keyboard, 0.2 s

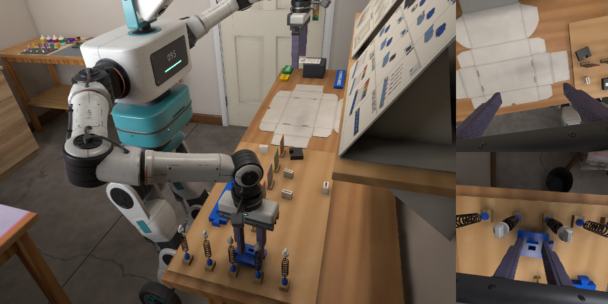R 4 661 528, 0 100 0, -91 0 41, 40. L 232 417 1199, 0 100 0, -37 0 -93, 128. Base. Camera 700, -5 56 83, 100 8 0

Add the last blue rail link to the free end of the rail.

R> x40
